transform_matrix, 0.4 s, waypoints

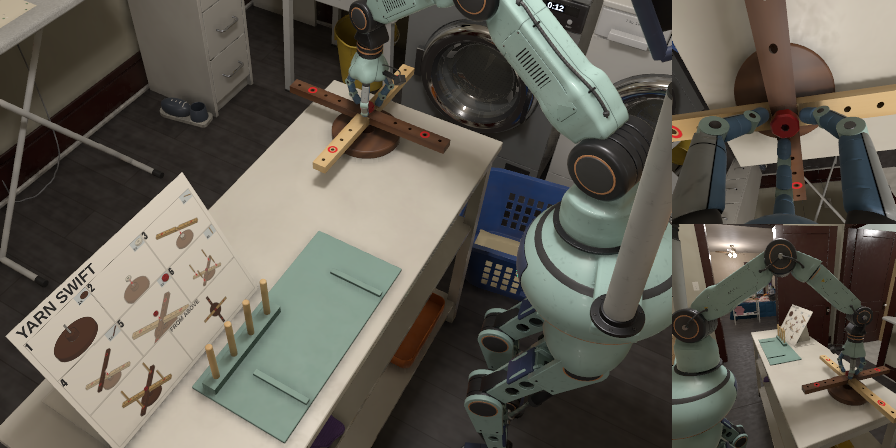R 514 -286 102, 0 0 -100, 78 62 0, 41, tips 0 -28 147, 25 14 147, -25 14 146. Base. Camera 160 992 1182, 21 -62 -76, -95 -32 0
matrix: -0.621 0.784 0.000 0.514 0.784 0.621 0.002 -0.286 0.002 0.002 -1.000 0.102; gripper: 0.041; thumb: 0.000 -0.028 0.147; index: 0.025 0.014 0.147; middle: -0.025 0.014 0.146
base: 0.000 0.000 0.000

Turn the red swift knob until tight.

matrix: -0.998 0.063 0.003 0.514 0.063 0.998 -0.005 -0.286 -0.003 -0.004 -1.000 0.102; index: 0.025 0.015 0.147; middle: -0.025 0.014 0.147
